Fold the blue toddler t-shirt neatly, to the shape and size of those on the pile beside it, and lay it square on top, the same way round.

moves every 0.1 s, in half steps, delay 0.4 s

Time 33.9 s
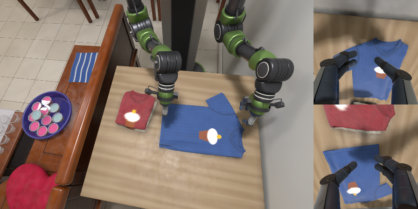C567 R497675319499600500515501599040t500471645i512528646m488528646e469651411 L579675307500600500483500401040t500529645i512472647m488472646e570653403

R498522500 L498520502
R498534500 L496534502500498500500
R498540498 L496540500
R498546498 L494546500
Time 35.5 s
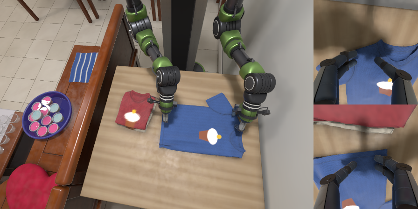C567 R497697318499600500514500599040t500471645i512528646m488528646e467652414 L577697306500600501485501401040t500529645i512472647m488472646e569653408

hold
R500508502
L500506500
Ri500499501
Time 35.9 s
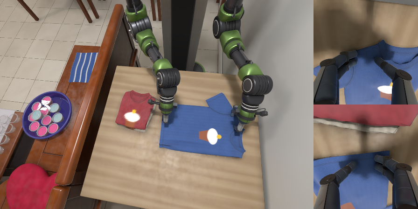C567 R497699318499600500514500599040t500471645i512528646m488528646e467652415 L577699306500600500485500401040t500529645i512472647m488472646e569653408

Rm500499501 Lt500500501m500500501
hold
hold
R498508500t500503500i500497500m500498500 L500506500t500497500i500503500m500503500
R498506498t500512497i500491498m500491498 L498506498t500488497i500509498m500509498
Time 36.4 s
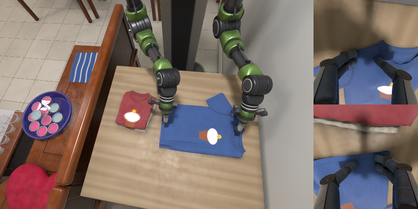C567 R497699318499600500514500599040t500471645i512528646m488528647e467652414 L577699306500600500485500401039t500529646i512472646m488471647e569653408

R498506496t500522492i500483495m500483495 L498504496t500478492i500517495m500517495
R498506496t500528488i500477493m500477493 L498504496t500472488i500522493m500523493
R498504494t500521491i500482494m500482494 L500500496t500480491i500518494
R498500496t500509498i500490498m500490498 L500498496t500492498i500509498m500509498
R498498496t500500503i500497501m500496501 Lt500499502i500503501m500504501
R498498496t500498503i500499501m500498501 L498498496t500501503i500501502m500502501
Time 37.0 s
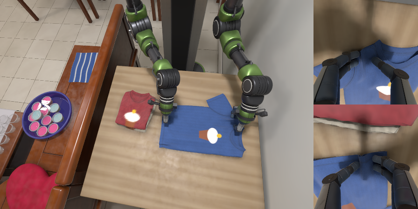C567 R496700317499600500514500599013t500487640i512517643m488517643e467652414 L577700305500600500485500401012t500513641i512484643m488483643e569653407

R498500496t500495503i500501501m500501501 L498500496t500502503i500500502m500501501
R498500494t500492505i500504503m500504503 L498500494t500502502
R498500494t500489505i500507503m500507503 L498500494t500503502i500499501m500499501
Rt500491504i500506503 L498500494t500501501i500501500m500500501
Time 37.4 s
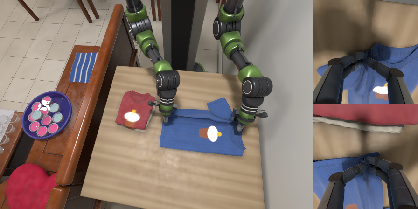C567 R496700316499600500514500599000t500495639i512509643m488509643e467651413 L577700304500600500485500401000t500507640i512490643m488489644e569653407

R498504496t500500501i500500501m500500501 L498500494t500499501m500501501
R498504494t500509497i500494498m500494498 L498500494t500496499i500504499m500504499
R498504494t500518492i500487495m500486495 L498502494t500488494i500510496m500511496
R498504492t500522487i500482491m500481491 L498502492t500479488i500518492m500518492
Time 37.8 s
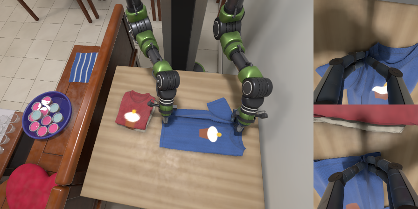C567 R496699315499600500514500599008t500487644i512512645m488512645e468651412 L577699303500600500485500401003t500509643i512490645m488488645e569653405

R500502494i500484493m500484493 L500500492t500480488m500518492
R500500494t500517490 L500500494i500517492
hold
R498500498
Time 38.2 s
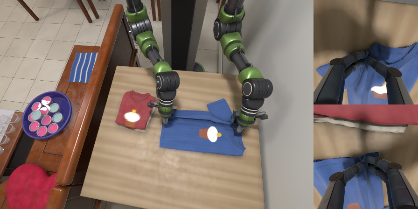C567 R496700314499600500514500599000t500495641i512507644m488507644e468651411 L577700302500600500485500401000t500507642i512492644m488490644e569653404

Ri500485493m500485493
Rt500518490
hold
hold
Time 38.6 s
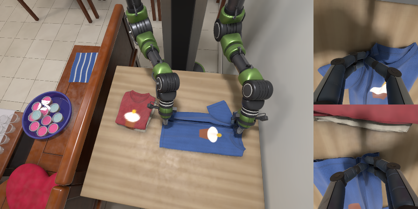C567 R496700313499600500514500599000t500495641i512506643m488506643e468651411 L576700301500600500485500401000t500506642i512492644m488491644e569653403

R500496502m500484493 L500494500
R498490502 L500490500
R498484502 L500484500
R498480500i500484492m500484492 L500480498
R498478492t500519489 L500476492t500481489m500516492
R495476484 L497474484
R495474476 L497474478
